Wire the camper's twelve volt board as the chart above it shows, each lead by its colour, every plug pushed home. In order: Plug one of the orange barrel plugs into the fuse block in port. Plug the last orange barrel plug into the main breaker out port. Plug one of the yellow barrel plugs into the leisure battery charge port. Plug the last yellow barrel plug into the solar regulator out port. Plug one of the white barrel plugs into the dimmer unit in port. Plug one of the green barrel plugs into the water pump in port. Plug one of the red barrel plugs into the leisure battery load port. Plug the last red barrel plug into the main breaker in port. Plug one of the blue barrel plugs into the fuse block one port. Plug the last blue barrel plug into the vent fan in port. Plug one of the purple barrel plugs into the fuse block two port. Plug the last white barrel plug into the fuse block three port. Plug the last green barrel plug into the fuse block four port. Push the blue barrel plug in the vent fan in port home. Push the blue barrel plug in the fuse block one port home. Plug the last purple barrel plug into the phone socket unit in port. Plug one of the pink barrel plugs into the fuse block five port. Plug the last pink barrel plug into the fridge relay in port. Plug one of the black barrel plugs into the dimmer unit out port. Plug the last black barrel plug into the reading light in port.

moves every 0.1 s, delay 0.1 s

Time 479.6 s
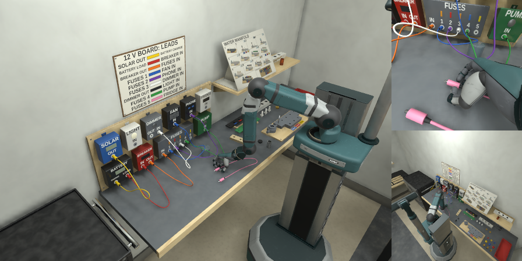C535 R529779551457583464442505581009t518530606i518564606m506544574e571648548

hold
R501503499i499501502
Rt500505500i500497502
hold
Ri500497501
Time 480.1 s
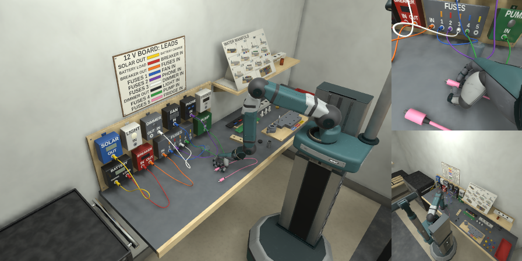C535 R529779552457583464442505581005t518533607i518562607m506544574e571648548

Rt500498500i500496501
Ri500496501
Rt500501499i500499500
Rt501509496i501495497m500500497
Rt502514493i502490494
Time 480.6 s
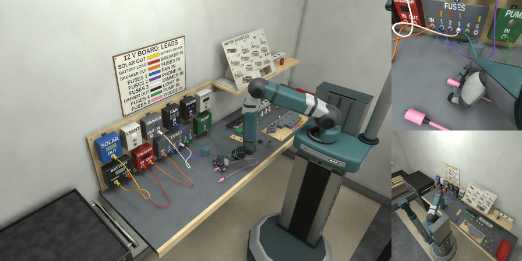C535 R529779551457583464442505581003t518534606i519559606m506544573e571648548

R501501498t501514493i502489494m500500497
R501495499t501514493i502488494m500500497
R500488499t501513494i501487494m500500497
R500483499t501509496i499490495m500500497
R500483499t502505498i495495497m500500497
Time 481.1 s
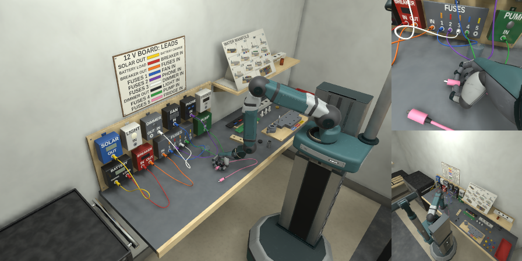C535 R530774551458583464442506581001t515535606i522557607m506544568e573644548

R500489500t504504498i495496498m500500497
Rm500500497
Rm500500497
hold
R501499500
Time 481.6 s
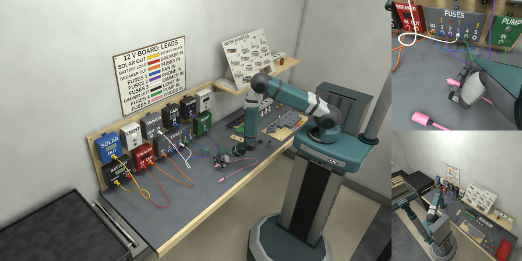C535 R530772551458583464442506581002t518534606i519558607m506544564e574641548

R505496502498503500500
R511492506495507499500
R521485512490513499500
R531479518486520499500
R534474526481528500500t501507497i501494497m500501499
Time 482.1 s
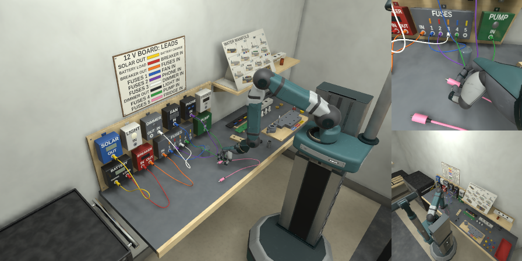C535 R540765557449577461463521590002t518534606i519558607m506544563e578634551

R531472533478534500500t501508496i501493496
R519474539476537500500t501510495i501491495
R506478544476538500500t502511494i502490494
R494483548477538500500t502513494i502489494
R485486549479536500500t503514493i503488493
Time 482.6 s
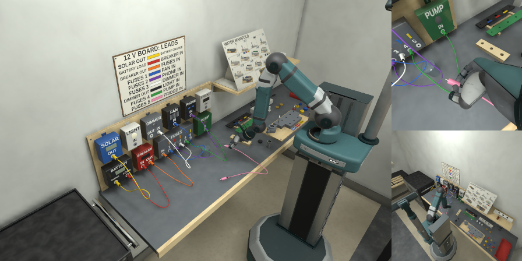C535 R543752579425562475522559578001t518535605i518558607m506545562e592619558

R477490547482532500500t502513493
R472495543486526500500t502514493i503486492
R468500537489520500500
R466504532492515500500
R463506528494512500500
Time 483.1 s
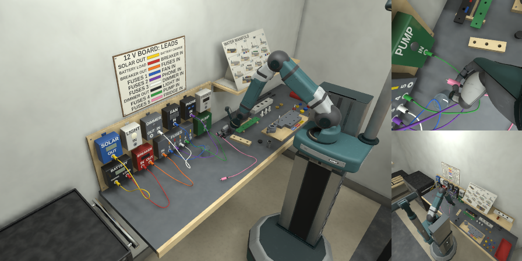C535 R528751597419558492546573550001t518535606i518558607m506545562e592622562

R461509523495509500500
R455516513496505500500
R451523502497501500500
R453525494499497500500
R460522490500495501500
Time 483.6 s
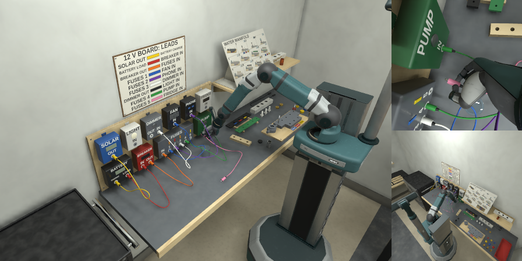C535 R502762602419558492550576542001t518535606i518558607m506545562e581640564

R472515492501496501500
R482508495
R491503498500499500500t502512494i503487492
Rt502508497i502491495
Rt501505498i501493496
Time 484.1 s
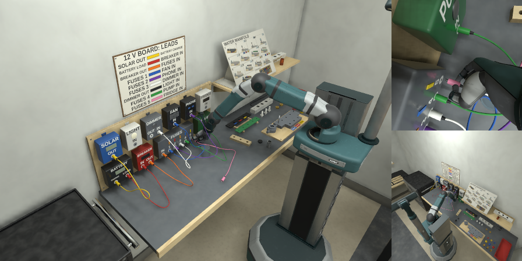C535 R496765600419558490548576544001t518535606i518558607m506545562e577648563

hold
Rt501506498
hold
hold
hold
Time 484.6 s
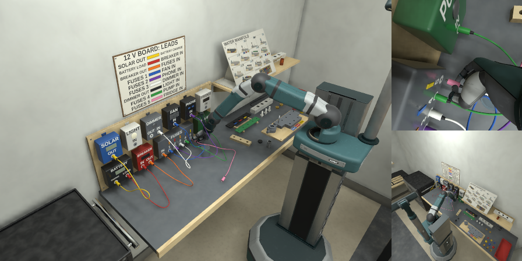C535 R496765600419557490548576544002t518534607i518557607m506545562e577648563

hold
hold
hold
hold
R498500501500498497500
R496500502499497495500
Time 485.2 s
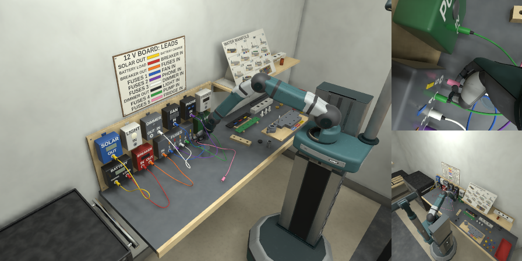C535 R495765600420559489549575544003t518534607i518557607m506545562e577648563

R495499503499498496500
R495499504
R496499504
R496500504
Rt502508497
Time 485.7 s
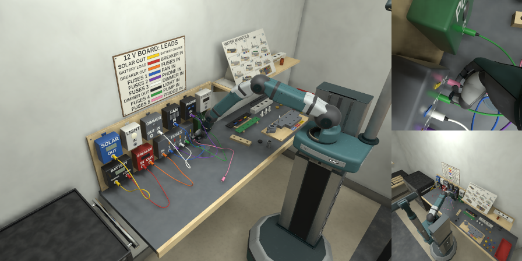C535 R493765602422561487551574545002t517534606i519557607m506545562e577650563

Rt503509496i502492495
Rt503511495i502490494
Rt503512495i502489494
Rt503514494i502488493
Rt504515493i503487492
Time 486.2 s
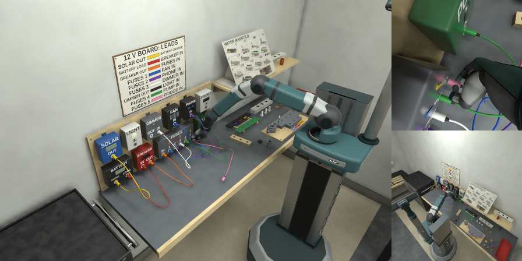C535 R493765602422561487551574545002t517535606i520558607m506545562e577651563

R497499502500501500500i502486491
R496498503500502502500i500485490
R495499504501503503500i503486491
R494499506
R492499507500501501500
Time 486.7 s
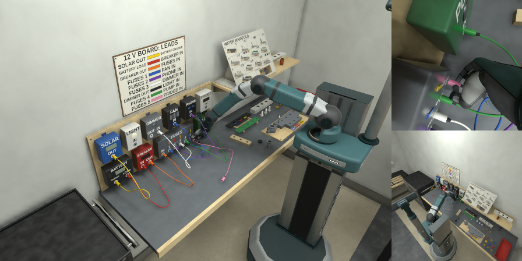C535 R493765603420560489550575543001t516535606i518558607m506545562e576651564

hold
R494499504
hold
hold
R497499502t503507497i502492496
Rt499500500i500499500
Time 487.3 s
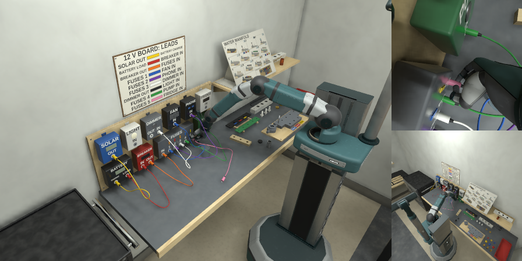C535 R492765603420559490550575543001t516535606i518558607m506545562e576652564

R498499501t500498501i500502500
R499499500t500496501i499504500
R502497501t501495500i499506500m500499503
R508493502500501500500t502494500i499506500m500499506
R521483505500502500500t502498500i500503501
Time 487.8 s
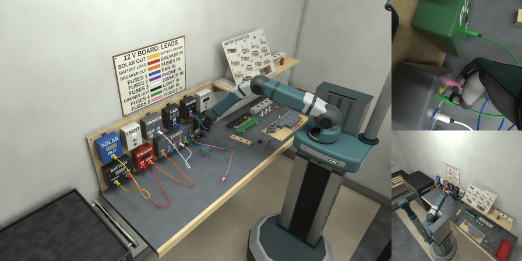C535 R493763604420559490550575543010t516529606i518564607m506544565e577649564

R532476507500503500500m500500506
R537475508500504500500m500500506
R538478508500504500500
R541480504501502500500
R544481496503498500500m500500501
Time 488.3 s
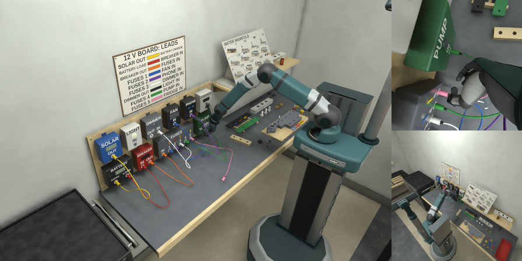C535 R510752607419559495552575540011t517529607i518565608m506544573e587631565

R547483483506491500500
R548487472508485499500
R547490465510481499500
R543493461512479499500
R538499456514474499500
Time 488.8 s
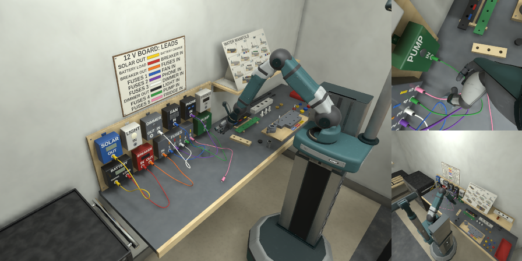C535 R537745592422561484538566565011t517529607i518565608m506544574e598615560

R531506451517470499500
R522513448519466499500
R515519445520463499500
R508523444521462499500
R501526444521462500500
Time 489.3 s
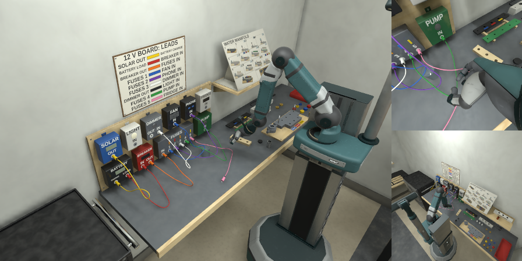C535 R549751568439571465495540591011t517529607i518565608m506544574e592618554

R490531445520463500500
R481534447518466501500
R477532454514472502500
R477528462511478502500
R483520473507485501500
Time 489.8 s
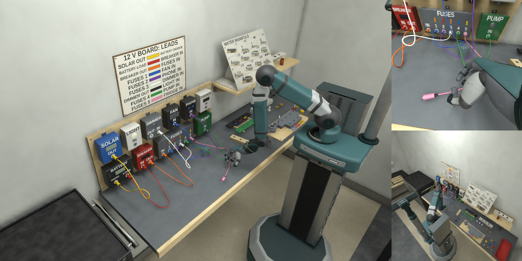C535 R543767543461583460441511580011t517529607i518565608m506544574e575636543

R489512483504491501500
R494506492
hold
hold
hold
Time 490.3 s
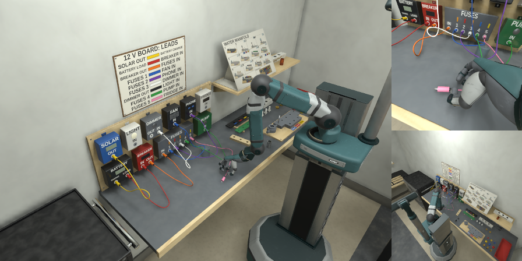C535 R539772537465585461432506573011t517529607i518565608m506544574e572640540

R498502494500499500500
R495506489500497500500
R494512487500496500500
R494515487500496500500
R496515491
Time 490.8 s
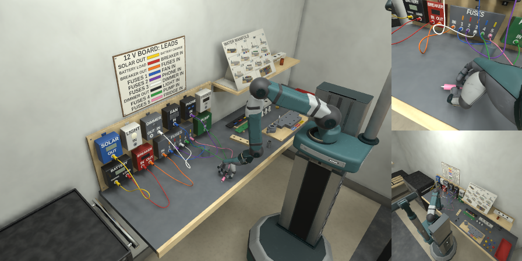C535 R536777531467585459428506569011t517529607i518565608m506544574e570644536

R498512496
R500507499
Rm500500501
Ri499501501
hold
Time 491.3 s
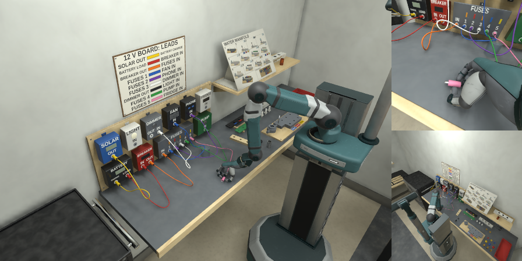C535 R536779531467585459428505569010t517529607i518564607m506544573e569647536

Ri498502501m500500502
hold
Rt500505500i499497502m500500501
Ri500497501
R501504498i500496501
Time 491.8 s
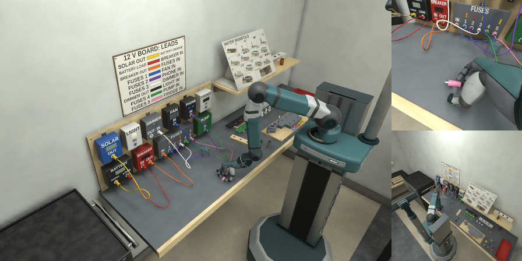C535 R536779531467585459428505569005t517532607i518562607m506543574e569647536

Rt500500499i500496501
Rt500497500i500496501
Rt500500499i500499500
Rt501507496i501494497m500500498
Rt502514493i502490494m500500497
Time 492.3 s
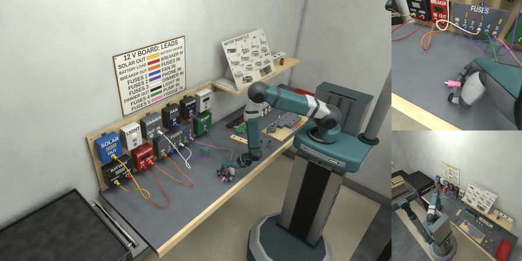C535 R536779531467585459428505569003t517533605i519558606m507543572e569647536

R501502498t502514493i502488494m500500497
R501495499t502514493i502488495m500500497
R501487499m500500497
R500482499t501512494i502489496m500500497
R500483500t500508496i501493497m500500497
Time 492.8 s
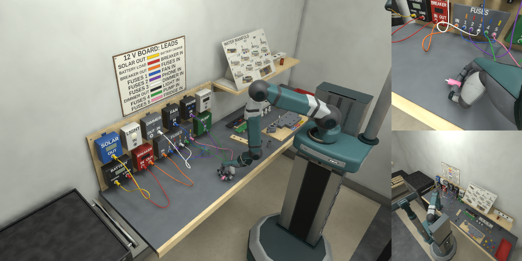C535 R536774531467585459428506569001t518534606i519557607m507544567e571642535

R500490500t500505497i501495498m500500497
Rm500500497
hold
Rm500501498
R500498500
R500493503499502499500
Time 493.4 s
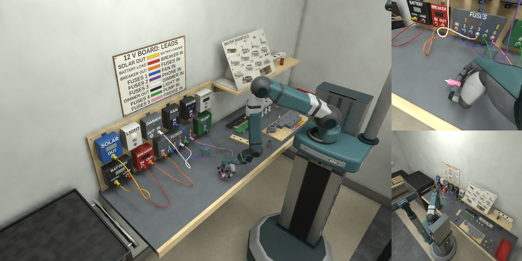C535 R536772531467585459428506569002t518534606i519558607m507544563e572640535

R501486507497505499500
R503474515493510497500
R504461522490516496500
R505452527488519496500t500507497i501494497
R505447531487522495500t500508496i501492496
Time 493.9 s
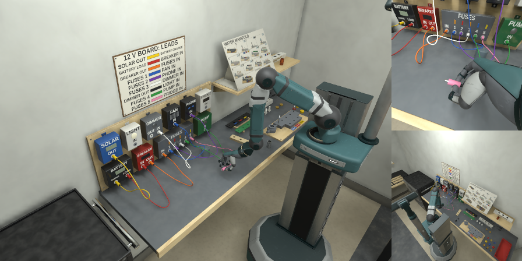C535 R537756539462581455445519581002t518534606i519558607m507545563e583622539

R505448537486525495500t501510495i502491495
R505452542485527495500t501511494i502490494
R504457548485530495500t501513493i502489493
R503461552485531495500t501514492i502487493
R503463554485532495500
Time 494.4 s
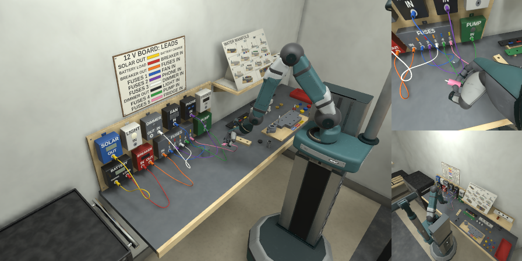C535 R539731561445572458492546589001t518534606i519557606m507545563e606602543

R502466556485533495500t502515492
R499471560486532496500i501487493
R494477563488531497500
R486489566489528497500
R479500566491525497500
